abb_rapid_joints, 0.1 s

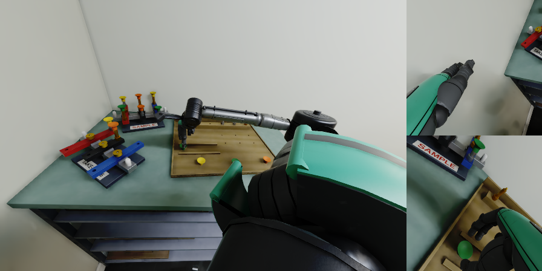R joints 128 99 -124 127 48 -78 75, 424 -434 923, 0 1 -100, 75 -66 -1, 39, tips 15 19 125, 24 73 125, 7 74 125, -10 40 66, -21 39 59. L joints 121 51 -68 124 89 -105 71, 392 125 1191, 0 1 -100, -100 0 0, 29, tips 55 -104 74, 27 -143 97, 4 -154 102, -18 -145 97, -39 -121 88. Torso joints 236. Base. Head -55 31. Camera 111 -74 1303, 41 -70 -58, -81 -57 11
T_ROB_R: MoveAbsJ [127.6,99.4,-124.2,127.5,48.4,-77.9,75.2], vmax, fine, tool0;
T_ROB_R: g_MoveTo 39.3;
T_ROB_R: Set_thumb [15.2,19.4,124.8];
T_ROB_R: Set_index [24.1,73.3,125.5];
T_ROB_R: Set_middle [6.6,74.1,125.3];
T_ROB_R: Set_ring [-10.1,40.5,65.9];
T_ROB_R: Set_little [-21.4,39.1,59.1];
T_ROB_L: MoveAbsJ [120.7,50.9,-67.5,124.4,88.8,-104.9,71.4], vmax, fine, tool0;
T_ROB_L: g_MoveTo 29.4;
T_ROB_L: Set_thumb [55.3,-104.0,74.0];
T_ROB_L: Set_index [26.9,-143.4,96.9];
T_ROB_L: Set_middle [4.3,-153.5,101.9];
T_ROB_L: Set_ring [-17.6,-145.0,97.2];
T_ROB_L: Set_little [-39.4,-120.8,88.0];
Set_torso [235.7];
Set_base [0.0,0.0,0.0];
Set_head [-55.0,31.5];

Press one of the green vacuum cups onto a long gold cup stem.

T_ROB_R: MoveAbsJ [127.5,99.4,-124.2,127.5,48.4,-78.0,75.4], vmax, fine, tool0;
T_ROB_R: g_MoveTo 39.5;
T_ROB_R: Set_thumb [15.2,19.5,124.8];
T_ROB_R: Set_index [24.1,73.2,125.5];
T_ROB_R: Set_middle [6.6,74.2,125.4];
T_ROB_R: Set_ring [-10.3,40.6,65.4];
T_ROB_R: Set_little [-21.1,39.7,58.3];
T_ROB_L: g_MoveTo 29.5;
T_ROB_L: Set_thumb [55.4,-104.0,74.0];
T_ROB_L: Set_index [26.6,-142.7,97.5];
T_ROB_L: Set_middle [4.3,-152.7,102.7];
T_ROB_L: Set_ring [-17.6,-144.7,96.9];
T_ROB_L: Set_little [-40.4,-122.9,84.9];
Set_base [0.2,-0.1,0.0];
